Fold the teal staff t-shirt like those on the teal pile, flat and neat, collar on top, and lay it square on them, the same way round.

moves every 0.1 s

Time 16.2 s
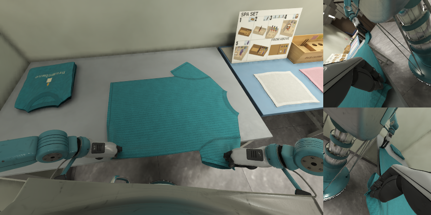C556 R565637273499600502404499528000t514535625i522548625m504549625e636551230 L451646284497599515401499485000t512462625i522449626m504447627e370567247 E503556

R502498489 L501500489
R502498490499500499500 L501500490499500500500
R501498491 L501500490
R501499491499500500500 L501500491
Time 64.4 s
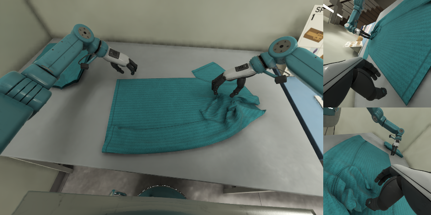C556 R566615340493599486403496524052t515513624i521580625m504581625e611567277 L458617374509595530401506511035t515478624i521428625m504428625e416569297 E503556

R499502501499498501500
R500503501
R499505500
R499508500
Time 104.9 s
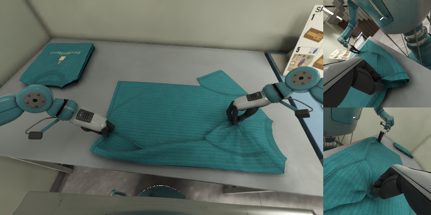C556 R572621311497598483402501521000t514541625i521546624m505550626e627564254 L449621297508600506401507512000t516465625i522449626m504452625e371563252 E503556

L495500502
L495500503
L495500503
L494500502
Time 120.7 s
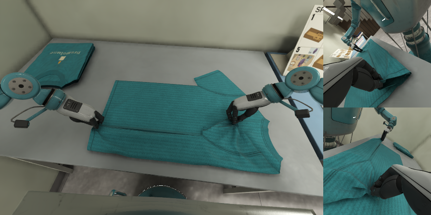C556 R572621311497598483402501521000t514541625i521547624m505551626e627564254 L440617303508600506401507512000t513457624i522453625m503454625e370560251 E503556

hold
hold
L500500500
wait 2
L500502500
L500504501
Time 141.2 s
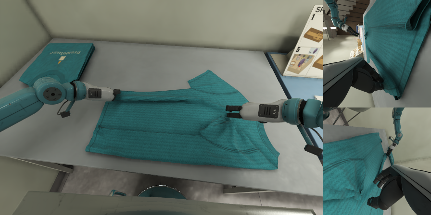C556 R567606308506587550402497518042t512517624i522575626m503574626e636549232 L449617341508570570401500512000t512463625i521451625m503451626e377574257 E503556

R499500519498503502500m500503500 L501494506497500500500
R499500519498503501500t501500500 L501494507496500501500
R499500520498503501500e496509517 L501494507496500501500
R500500521498503502500 L501495507496500500500
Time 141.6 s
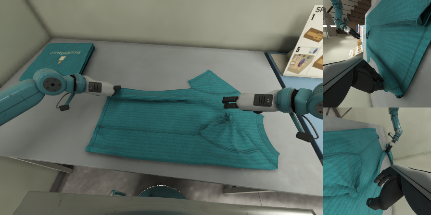C556 R567606317506589546403495522047t514515624i521578625m504578626e634554238 L449615344508575566401500512000t512463625i521451625m503451626e379574261 E503556

R500500522498503502500t501501500 L501496507496499500500
R500500522498503502500 L501496508495499501500
R499500523498503502500 L502497508495500501500
R499500524498503502500 L502498508496500500500
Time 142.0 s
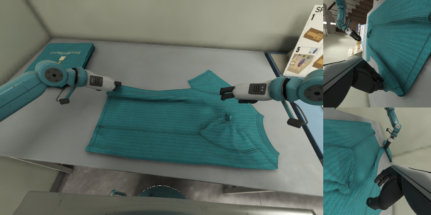C556 R567606325506590543404494526047t515516624i521578625m504578626e632558246 L449613346507579561401500511000t512463625i521451625m503451626e381574265 E503556

R499500523498503502500 L502499508496500500500
R500500523498504502500 L502499508495500501500
R500500524498504502500 L502499509495500501500
R499500525498503502500 L501500509495500501500
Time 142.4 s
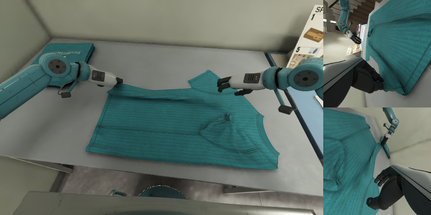C556 R567606336505592539405491531046t515516624i521578625m504578626e628562253 L450613350506583555401500511000t512463625i521451625m503451626e385575270 E503556

R499500524497503502500 L502500509495500500500
R500500524497504501500 L502500508495500500500
R499501524497504501500 L502501508495500501500
R499502524497504501500 L502501509495500501500
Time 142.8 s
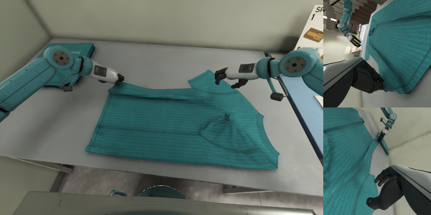C556 R566607346504594535407491536046t515516624i521578625m504578626e623565262 L451613353506587549401500511000t512463625i521451625m503451626e389575275 E503556

R499503524497504501500 L502501509495500501500
R499503524496504500500 L502500508495500501500
R499504523496504500500 L501501508495500501500
R499505522497504500500 L502501508496500500500
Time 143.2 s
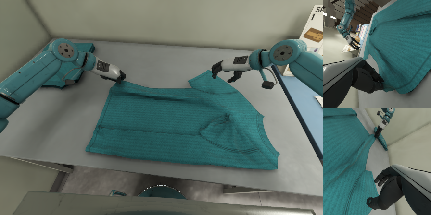C556 R566608356505596529410492542046t515516624i521578625m504578626e616567270 L452614357505591542401500511000t512463625i521451625m503451626e393575280 E503556

R499506522497503501500 L502501507496500500500
R499505522497503501500 L502501506496500501500
R499506521497504500500 L502502507496500501500
R499506520497504500500 L501503507496500500500
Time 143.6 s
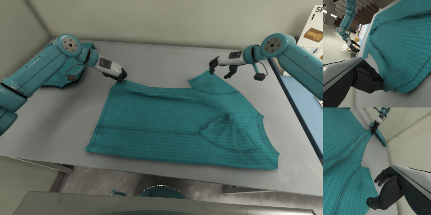C556 R565611365506597524412493547046t515516624i521578625m504578626e609567278 L452615360504593536401500511000t512463625i521451625m503451626e397574284 E503556

R499506519497503500500 L501503506497500500500
R499506518498503501500 L501503505497500501500
R499506517498503501500 L501503506497500501500
R499506517498503500500 L501504505497500500500
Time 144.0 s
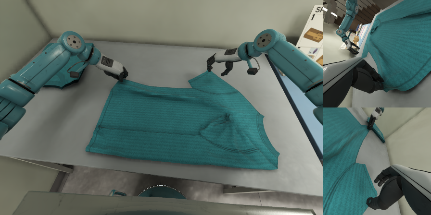C556 R565613373505598520414494551046t515516624i521578625m504578626e601567284 L453616362503595532401500511000t512463625i521451625m503451626e401573288 E503556

R499505517498503500500 L501504505497500500500
R499505515498503500500 L501504505497500501500
R499505513498502500500 L501503504497500501500
R499504512498502500500 L501503503
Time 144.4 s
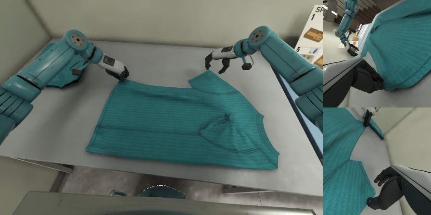C556 R564616379506599516416496554046t515516624i521578625m504578626e591565290 L453618364503596527401500511000t512463625i521451625m503451626e405573290 E503556

R499504511 L500502503499500500500
L501501502499500500500
hold
hold
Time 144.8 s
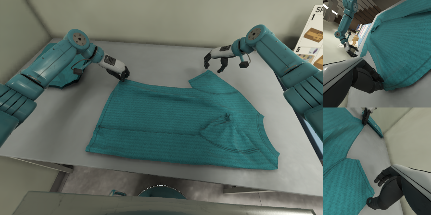C556 R564617382506599515417497555046t515516624i521578625m504578626e586563293 L454618364503596526401500511000t512463625i521451625m503451626e406572291 E503556

hold
hold
hold
R500503500
R500505500
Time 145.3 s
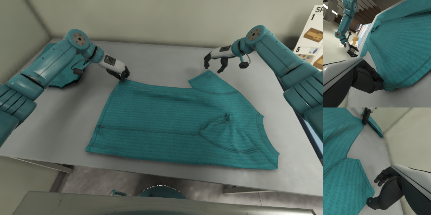C556 R564617382506599515417497555046t515516624i521578625m504578626e586563293 L454618364503596526401500511000t512463625i521451625m503451626e406572291 E503556

R500507500
R501508499499501500500
R501509499
R500509499
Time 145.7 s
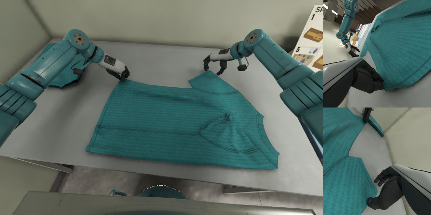C556 R564621381506599514417497556046t515516624i521578625m504578626e585564293 L454618364503596526401500511000t512463625i521451625m503451626e406573291 E503556

R500509499
R500509499
R500508500
R500506500
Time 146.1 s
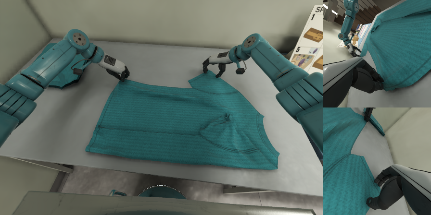C556 R564624381506599514417497556046t515516624i521578625m504578626e583566293 L454618364503596526401500511000t512463625i521451625m503451626e406573291 E503556

hold
hold
R500500500
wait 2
R500501500
R500503500
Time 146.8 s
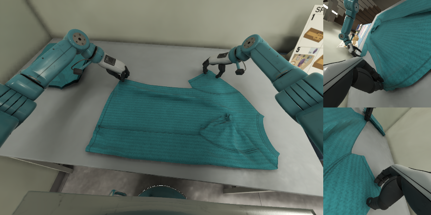C556 R564625381506599514417497556046t515516624i521578625m504578626e583566294 L454618364503596526401500511000t512463625i521451625m503451626e406573291 E503556

R500504501
R501504501
hold
R500504500
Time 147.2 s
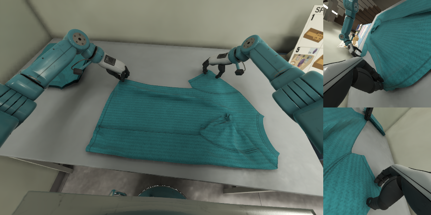C556 R565625382506599514417497556046t515516624i521578625m504578626e581565294 L454618364503596526401500511000t512463625i521451625m503451626e406573292 E503556

Rt500500501
hold
Rt501501501
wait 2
R501505499500500501500t500506500i500495500m500494500
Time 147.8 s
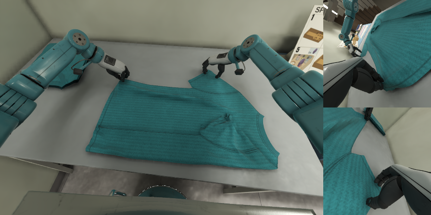C556 R564625382507599514417497556047t515516625i521578625m504578626e581565295 L454618364503596526401500511000t512463625i521451625m503451626e406573292 E503556

hold
Ri500495500m500494499
R500504500t501506499i500495500m500494499
Rt501506500i500495500m500494500
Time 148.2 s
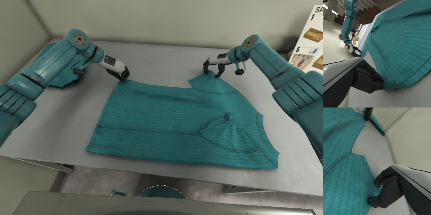C556 R565625382506599514417497556038t514519625i521572625m504572625e581565295 L454618364503596526401500511000t512463625i521451625m503451626e406573292 E503556

Ri500495500
Rt501505500i500495500m500495500
Rt501506500i500495500m500495500
Rt501506500i500495500m500495500
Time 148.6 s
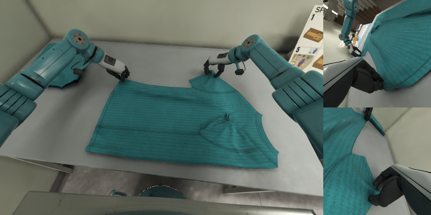C556 R564625382506599514417497556025t514524625i521565625m504564625e581565295 L454618364503596526401500511000t512463625i521451625m503451626e406573292 E503556

Rt501506500i500495500m500495500
Rt501506500i500495500m500494500
Rt501506500i500495500m500494500
Rt501507500i500494500m500494500
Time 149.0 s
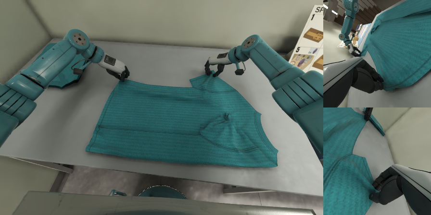C556 R564625382506599514417497556013t514530625i521559626m504557626e581565295 L454618364503596526401500511000t512463625i521451625m503451626e406573292 E503556

R500505499t501507500i500494500m500494500
Rt501507500i500494500m500494500
R501504499t501507499i500494499m500494499
Rt501508499i500493499m500494499
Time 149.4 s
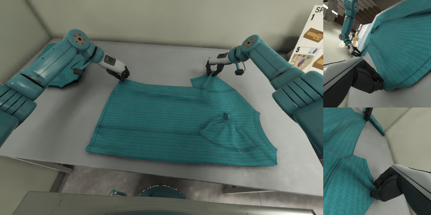C556 R564625382506599514417497556002t514535625i521554626m503551626e581565294 L454618364503596526401500511000t512463625i521451625m503451626e406573292 E503556

Rt501503499i500493498
Rt502511497m501495498
R501505499t503526491i498486494m502490495
Rt505538483i497478489m502486492
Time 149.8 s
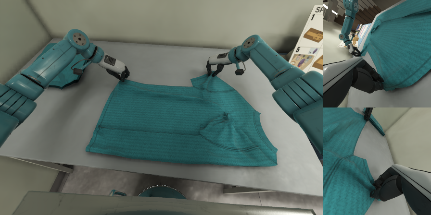C556 R564625382506599514417496556001t514535626i522551626m504551627e581565294 L454618364503596526401500511000t512463625i521451625m503451626e406573292 E503556

Rt506541479i497476487m501485491
Ri497475487m501484490
hold
R500504499i497476487
Rt506540479
hold
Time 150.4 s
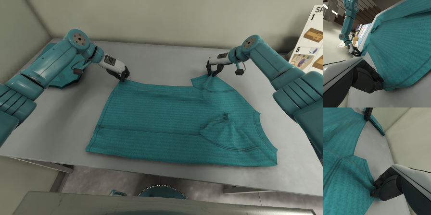C556 R564625382506599514417497556000t514537625i521550626m504551627e581565294 L454618364503596526401500511000t512463625i521451625m503451626e406573292 E503556

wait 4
R500505500
hold
R500504499
L500501501
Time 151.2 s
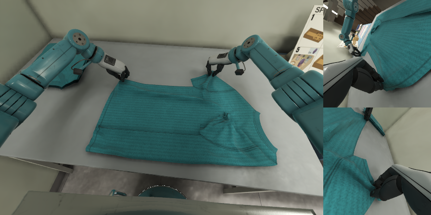C556 R564625382506599514417497556000t514537625i521550626m504551627e581565295 L454618364503596526401500511000t512463625i521451625m503451626e406573292 E503556

hold
hold
hold
R500505499
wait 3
R501501500501500500500
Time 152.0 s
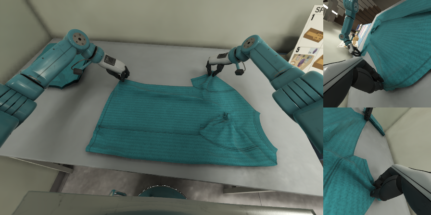C556 R564625382506599514417497556000t514537625i521550626m504551627e581565294 L454618365503596526401500511000t512463625i521451625m503451626e406573292 E503556

R502501499
R502499499502499501500
R502497498503499501500
R503496499503499501500
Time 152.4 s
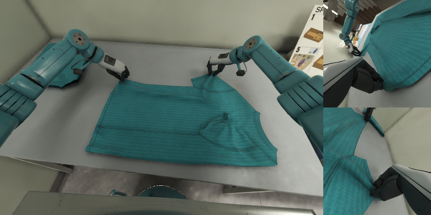C556 R565625381505598517417495556000t514537625i521550626m504551627e585567292 L454618364503596526401500511000t512463625i521451625m503451626e406572291 E503556

R504495499503499501500
R504494500504499501500
R505495500504499501500
R505495500504499501500
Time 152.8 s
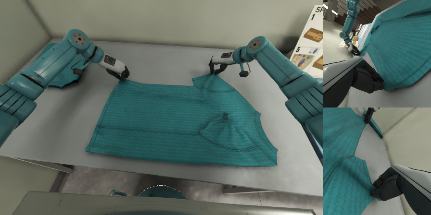C556 R567623381504598522416491554000t514537625i521550626m504551627e590569290 L454618364503596526401500511000t512463625i521451625m503451626e406572291 E503556

R505495499504499500500
R506496499504499499500
R507497499504499499500
R507497500504498500500
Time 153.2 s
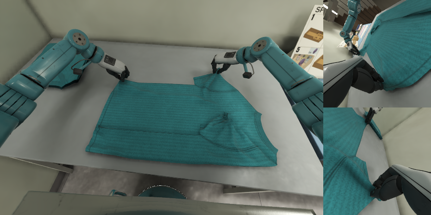C556 R569621381504596528415488552000t514537625i521550626m504551627e594570287 L453618364503596526401500511000t512463625i521451625m503451626e406573291 E503556

R507497500504498500500
R508497500503499499500
R507498499503499499500
R507499499503499499500
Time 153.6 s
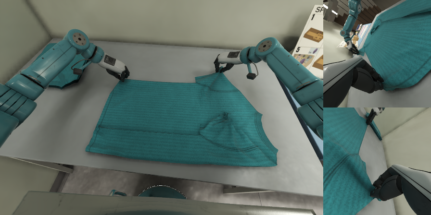C556 R572619381504594533414486549000t514537625i521550626m504551627e596571285 L454618364503596526401500511000t512463625i521451625m503451626e406573291 E503556

R507499499503499499500
R507498500
R506499500502499500500
hold
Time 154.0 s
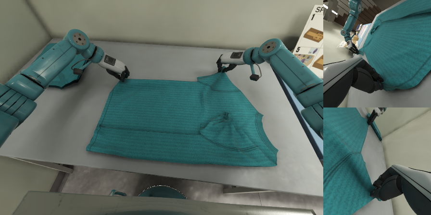C556 R575619381504593536414485548000t514537625i521550626m504551627e598571284 L454618364503596526401500511000t512463625i521451625m503451626e406573291 E503556

hold
hold
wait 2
R500497499 L500499499
R500494498501499499500 L500498498501500500500
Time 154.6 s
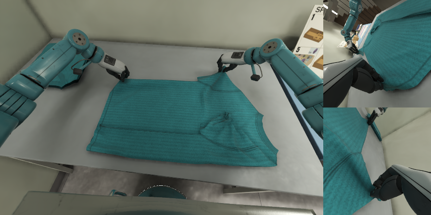C556 R575618381504593537413485548000t514537625i521550626m504551627e599571284 L454618364503596526401500511000t512463625i521451625m503451626e406572291 E503556

R500491497 L499497497502500500500
R499491496501498499500 L499497497502500499500
R499490496501498499500 L499497497502500499500
R499490496501498499500 L499497497502500500500
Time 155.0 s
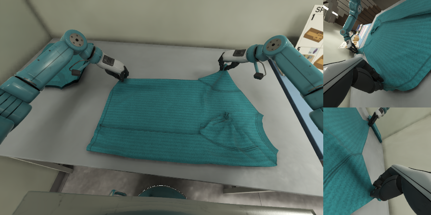C556 R575614379505592539412486545000t514537625i521550626m504551627e601571282 L453617363504596529401500511000t512463625i521451625m503451626e404573289 E503556

R499489495501498499500 L500497497502500500500
R500489495501498499500 L500497497502500500500
R500489494501498499500 L499497496503500500500
R498488494501498499500 L499497496503500499500
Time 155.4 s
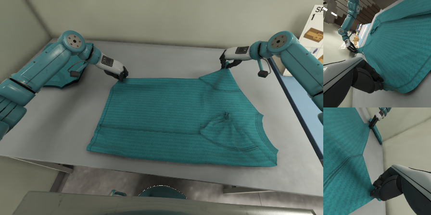C556 R575609377505591540410486542000t514537625i521550626m504551627e605570280 L453615362503594533401500511000t512463625i521451625m503451626e401573287 E503556

R499488493501498499500 L499497496503500499500
R499488492501498499500 L499497496503500500500
R499488491501498499500 L499497495503500500500
R498488491502498499500 L499497495503500499500
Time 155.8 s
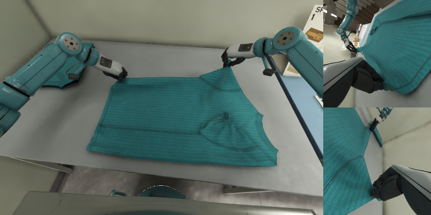C556 R574604374506591542409487540000t514537625i521550626m504551627e608568278 L453614360504593537401500511000t512463625i521451625m503451626e398574285 E503556

R498487490501498499500e511494492 L499498495503500499500
R498487489501497499500e511493492 L499498494503500500500
R499486488 L499498494503500500500
R499487486501498499500 L499499494503500500500
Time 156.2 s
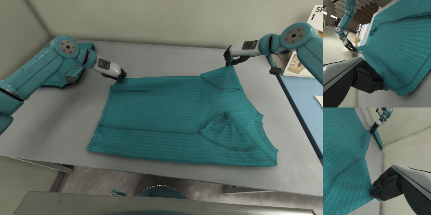C556 R574598369506590544408488537000t514537625i521550626m504551627e613566275 L452613358505591541401500511000t512463625i521451625m503451626e395575282 E503556

R498487485501498499500 L499500494503500499500
R498488485501497499500 L498500494504500499500
R498489485501497499500 L498500494504500499500
R498490484501498499500 L498501493504500500500
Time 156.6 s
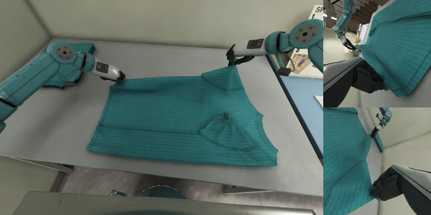C556 R573593363506589546406489533000t514537625i521550626m504551627e617565270 L452613355505588546401500511000t512463625i521451625m503451626e391575278 E503556

R498491483501498499500 L499500493504500500500
R498492482501498499500 L498500492504500500500
R498493482501498499500 L498500493504500499500
R498494481501498499500 L498501493504500499500
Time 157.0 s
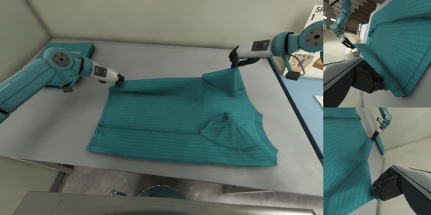C556 R572590355506588548405490531000t514537625i521550626m504551627e622563265 L451613353506586551401500511000t512463625i521451625m503451626e388576274 E503556

R498495480501498499500 L498501493504500500500
R497495480501498499500 L498501492504500500500
R497495480501498499500 L498500492504500499500
R497496479501498499500 L499500493504501499500
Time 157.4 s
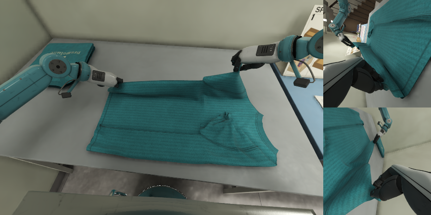C556 R571588348506587549404491528000t514537625i521550626m504551627e626562259 L450613350506583556401500511000t512463625i521451625m503451626e385576269 E503556

R498497479501498499500 L499500494503500500500
R498498480501498499500 L499501494503500500500
R498499481 L498501494503500500500
R498500481501499500500 L498502494503500500500
